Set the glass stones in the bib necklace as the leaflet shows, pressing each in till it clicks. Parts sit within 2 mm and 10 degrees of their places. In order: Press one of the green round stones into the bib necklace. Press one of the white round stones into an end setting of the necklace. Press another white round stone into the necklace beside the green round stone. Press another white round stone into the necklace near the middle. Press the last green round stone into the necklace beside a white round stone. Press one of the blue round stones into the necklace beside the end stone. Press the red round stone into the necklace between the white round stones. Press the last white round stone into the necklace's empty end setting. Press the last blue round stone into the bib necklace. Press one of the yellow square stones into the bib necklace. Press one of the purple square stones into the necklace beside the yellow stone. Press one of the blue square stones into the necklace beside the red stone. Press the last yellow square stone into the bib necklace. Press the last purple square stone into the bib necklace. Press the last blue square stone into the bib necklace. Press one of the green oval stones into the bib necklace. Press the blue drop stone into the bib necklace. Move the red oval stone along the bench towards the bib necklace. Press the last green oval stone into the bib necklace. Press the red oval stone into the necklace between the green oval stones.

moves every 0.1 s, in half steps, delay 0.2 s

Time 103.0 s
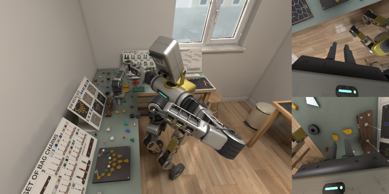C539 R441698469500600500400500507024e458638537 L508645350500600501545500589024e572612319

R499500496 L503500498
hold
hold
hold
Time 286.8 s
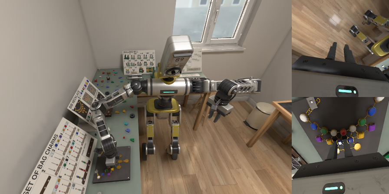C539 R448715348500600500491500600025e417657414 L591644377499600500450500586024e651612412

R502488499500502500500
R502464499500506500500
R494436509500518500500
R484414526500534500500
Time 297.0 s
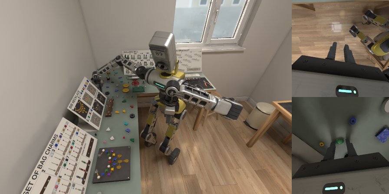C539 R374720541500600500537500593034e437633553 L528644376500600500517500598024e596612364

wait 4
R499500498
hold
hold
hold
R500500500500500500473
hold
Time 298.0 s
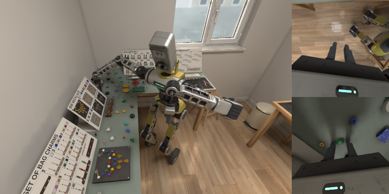C539 R373720541500600500537500593034e437633553 L528644376500600501517500598024e596612364

hold
hold
R500486500
R500460500
R500426500e521486519
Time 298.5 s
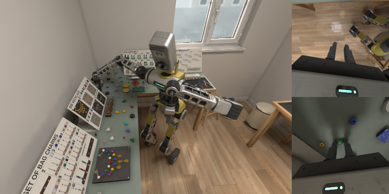C539 R373720541500600500537500593024e437633553 L528644376500600501517500598024e596612364

R502396499e526484523
R513384491500498500500e529478523
R531388475502496499500e535476524
R556414455502482499500
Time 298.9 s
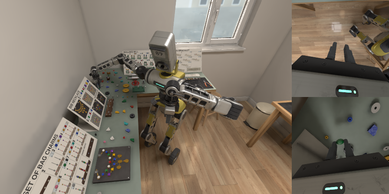C539 R374703540499600500537501593024e441630557 L528644376500600500517500598024e596612364

R580452436499458498500
R595482423499440498500
R601496418499436498500e536488519
R602500415500434497500e524496513
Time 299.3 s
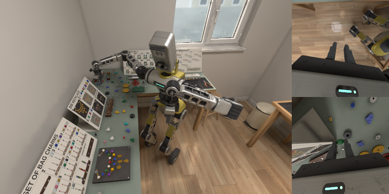C539 R387688530499600500517500599024e449625562 L528644376500600500517500598024e596612364

R600504414500434497500e512500506
R589504404499434498500
R575502395498434497500
R555504384499434496500
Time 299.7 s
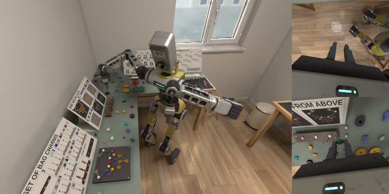C539 R407687512499600501471499596024e455623565 L528644376500600500517500598024e596612364

R535504377500434497500
R527502373499434498500
R530502373499436498500
R533502374499436498500
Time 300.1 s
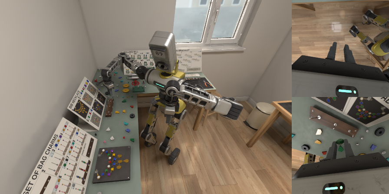C539 R418687488500600501429499571024e443628558 L528644376500600500517500598024e596612364

R531502375500436500500
R527512383498442501500e442552381
R521530399498456501500
R514544431497474500500
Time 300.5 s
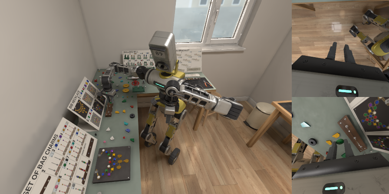C539 R424688461500600501405500531024e424642536 L528644376500600500517500598024e596612364

R508552467499490498500
R501542492
R500522500
hold
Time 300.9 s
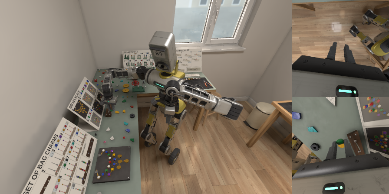C539 R427697449500600501401500515024e419649520 L528644376500600500517500598024e596612364

hold
B500500501
B500500511
B500500528
L502500499 B500500545
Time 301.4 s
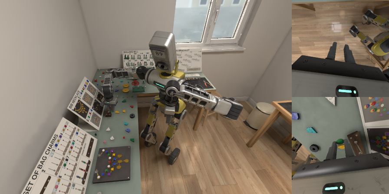C539 R427699449500600500401500515024e419650520 L528644376500600500517500598024e596612364

R502498499500498500500 B500500556
R500500497 L503500500 B500500559
B500500553
R500500500 B500500539
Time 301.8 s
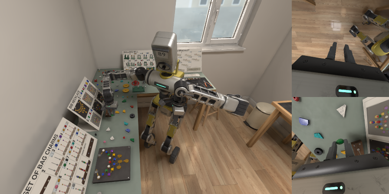C539 R431698436500600500400500503024e415650506 L540644375500600500506500600024e609612371

B500500521
L497500500
R500500503
R500500503
